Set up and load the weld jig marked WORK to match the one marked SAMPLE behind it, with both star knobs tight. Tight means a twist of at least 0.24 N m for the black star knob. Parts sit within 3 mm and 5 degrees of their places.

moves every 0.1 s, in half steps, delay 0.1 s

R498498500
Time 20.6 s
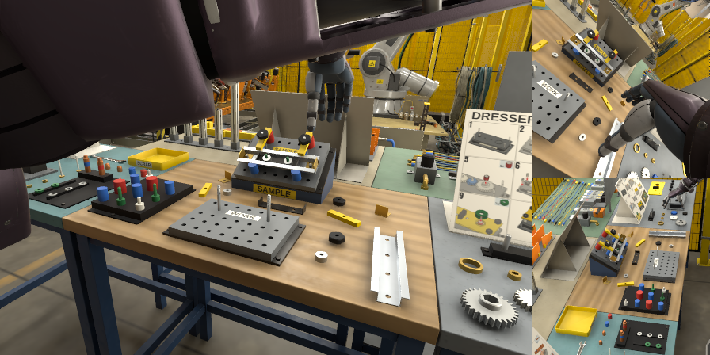C520 R526526390500600500537500593081t513490603i518589604m503590605r489590602l476588586e547482307

R498494500
R498482500e500484498
R496464498e500468498
R496446498e500454498
R496446498e500454498
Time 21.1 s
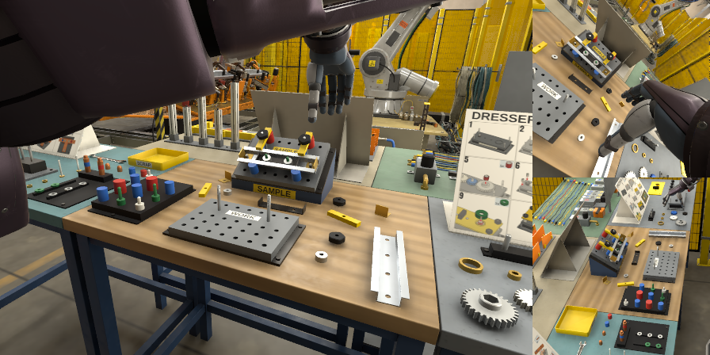C520 R526522390500600500537500593081t513490603i518589604m503590605r489590602l476588586e547479307

R498452500e500456498
R498460500e500460500
R498460500e500460500
R496458500e502458500
R496458500e502456498
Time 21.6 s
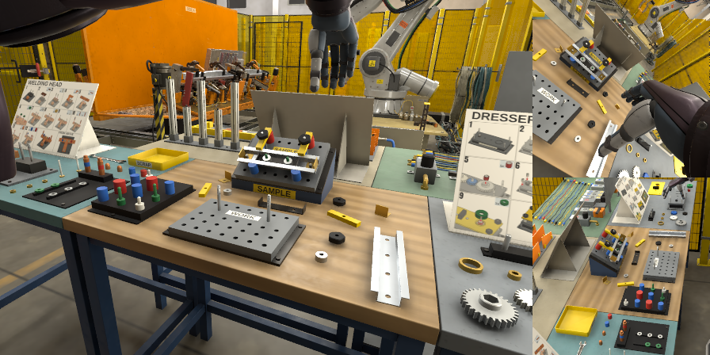C520 R526511390500600500537500593081t513490603i518589604m503590605r489590602l476588586e547469307

R496466500e502460498
R498482498
hold
hold
hold
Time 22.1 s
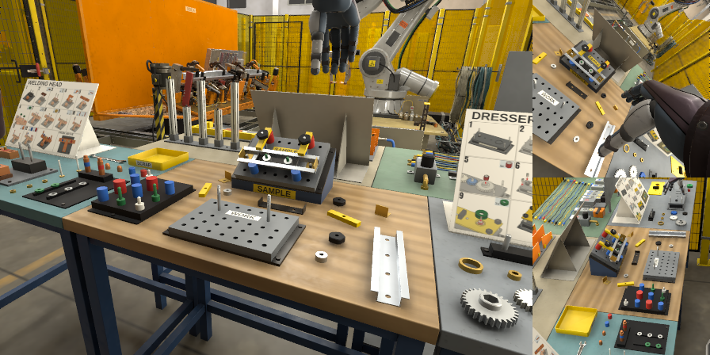C520 R526505389500600500537500593081t513490603i518589604m503590605r489590602l476588586e547462307

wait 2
R496498500 B503501500
B511506499
B523512499
B535517498
B546522498
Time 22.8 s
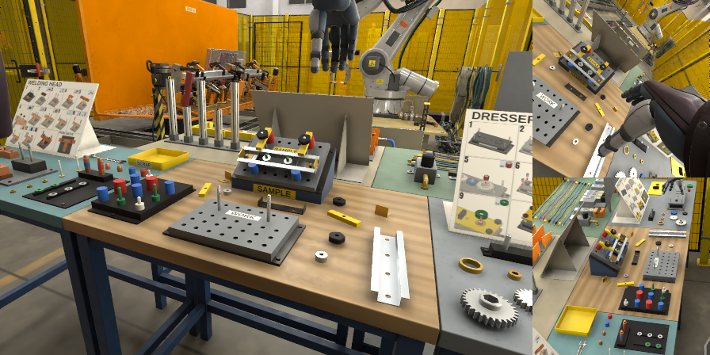C520 R525505393500600501538499593081t513490603i518589604m503590605r489590602l476588586e547461312

B554526497
B557528497
B557528496
B555527496
B550525497
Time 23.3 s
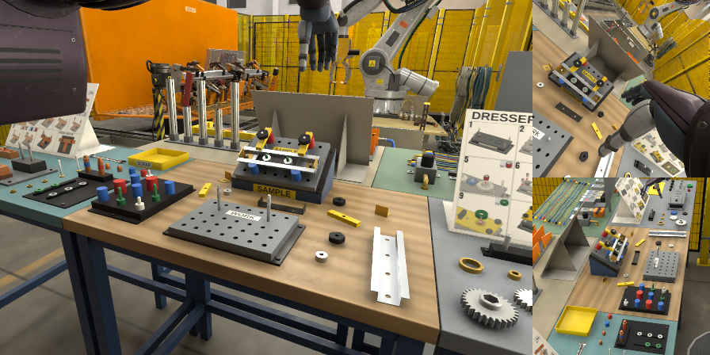C520 R524505424500600500538500592081t513490603i518589604m503590605r489590602l476588586e545461340

B543521498
B533516499
B520510499
B508504499
hold
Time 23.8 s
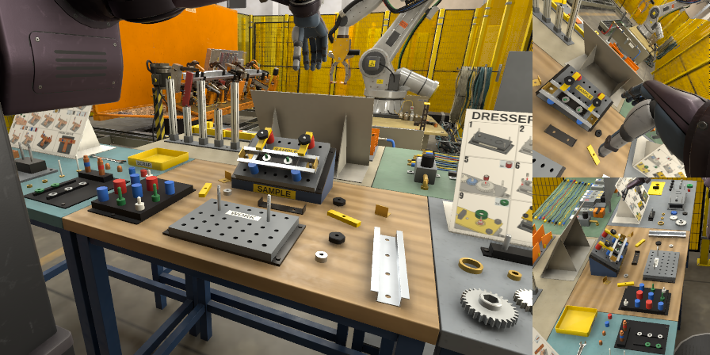C520 R524506446500600499539500592081t513490603i518589604m503590605r489590602l476588586e544462361

hold
hold
hold
hold
hold
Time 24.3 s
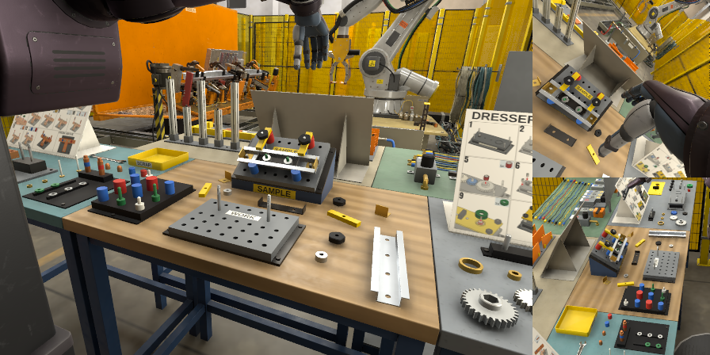C520 R524505445500600500539500592081t513490603i518589604m503590605r489590602l476588586e544461362

hold
hold
hold
hold
hold
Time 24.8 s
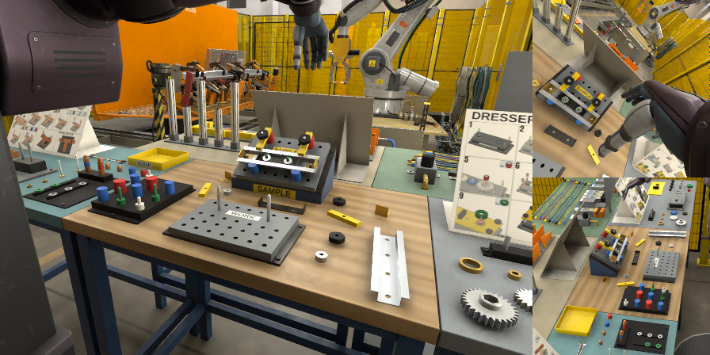C520 R524505445500600500539500592081t513490603i518589604m503590605r489590602l476588586e544462362

R492500500500500502500
R484504503498498508500
R470510506497498514500
R454516509495496522500
R439522511494496532500e497504520
R425524514492496540500e495502524
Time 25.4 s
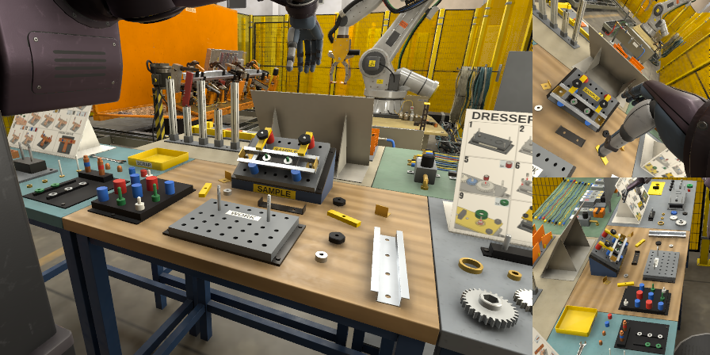C520 R519507446491600498538505592081t513490603i518589604m503590605r489590602l476588586e544462364

R413522515491498549500e494504530
R399518516489500557500e492510537
R387512518488504565500e490514543
R379506523484508571500e489518547
R375496527480512579500e487518549
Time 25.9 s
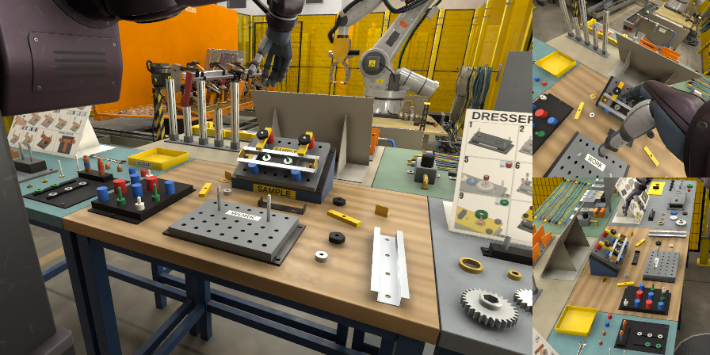C520 R496512450452587490530527591081t513490603i518589604m503590605r489590602l476588586e542463372

R376486535479518585500e483528555
R380478543475526588500e481530555
R387472552469534590500e477534557
R401470564463542592500e475540555
R416476577455550593500e469548560
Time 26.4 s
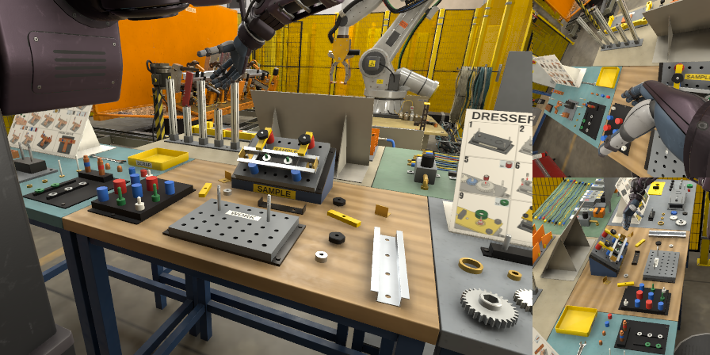C520 R466507459406533491514560579081t513490603i518589604m503590605r489590602l476588586e537469386

R435488588449558591500e467550556
R451506595443564587500e463556556
R467530598434568582500e459560552
R479560593428570576500e457560550
R487588583420572571500
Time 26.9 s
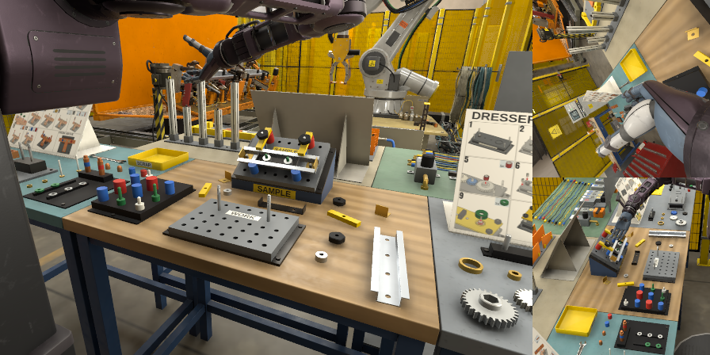C520 R452503482413468538487588545081t513490603i518589604m503590605r489590602l476588586e529481400

R492614565413572563500
R490630543407570557500e446558537
R487638519405568551500e446550533
R480634495401564548500e446540531
R475620475402560544500e449530527
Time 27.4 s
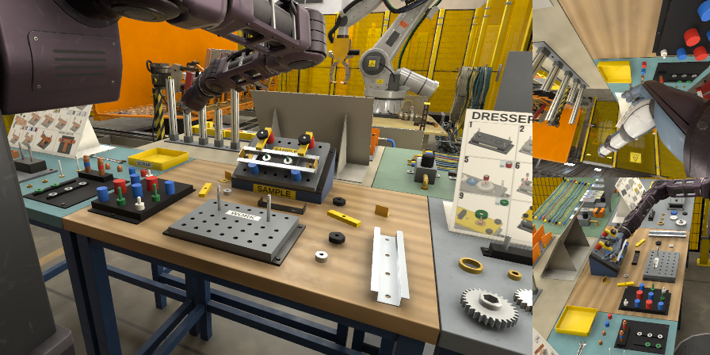C520 R452531498471487595450586496081t513490603i518589604m503590605r489590602l476588586e516496410

R470602458404558541500
R463584446408554539500
R458560438412550535500
R454542434416546533500
R450524431421540528500e465502518
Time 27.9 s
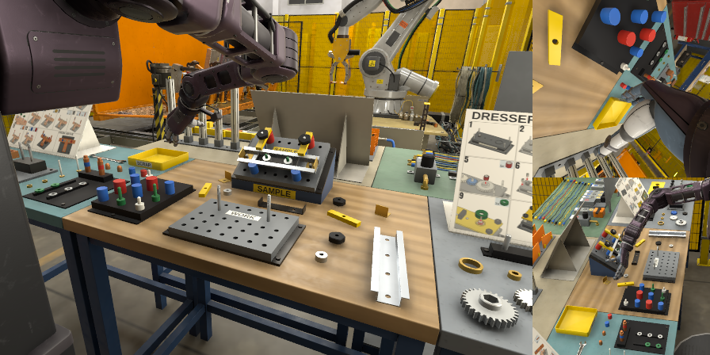C520 R446557489507557582417548474081t513490603i518589604m503590605r489590602l476588586e505501415

R448510433427536526500e469496516
R450498435433530522500e473492516
R453490441439524519500e477494511
R457486446447520517500e478500509
R463484454455516515500e482500507
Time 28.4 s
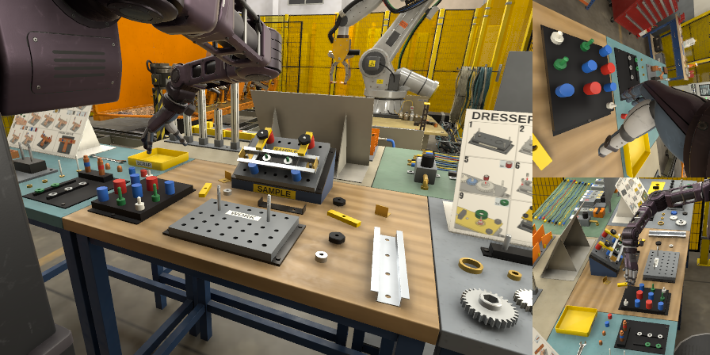C520 R434561471508594532403515481081t513490603i518589604m503590605r489590602l476588586e498501419

R468484460461512512500e486498505
R474484469470508508500e486502505
R481488479480506505500e492502502
R487492487488502503500e494498502
Re498498500
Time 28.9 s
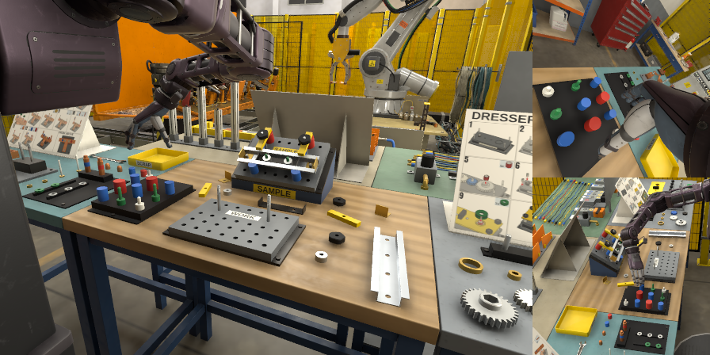C520 R427558462501600502401501489081t513490603i518589604m503590605r489590602l476588586e495501420

hold
hold
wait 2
Rr500498500
Ri501500500m501500500r500479500l501492504
Ri502500500r501454487l503466504
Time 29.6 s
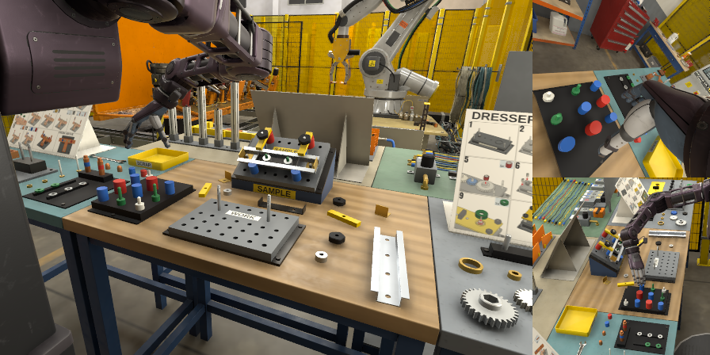C520 R426557461500600500401500489081t513490603i518589604m503590605r490588602l476588586e495501420

Rm502500500r502451465l506448486
Rr502468455l505457464
Rr501491470l503480464
Rr500499487
Rr500500496
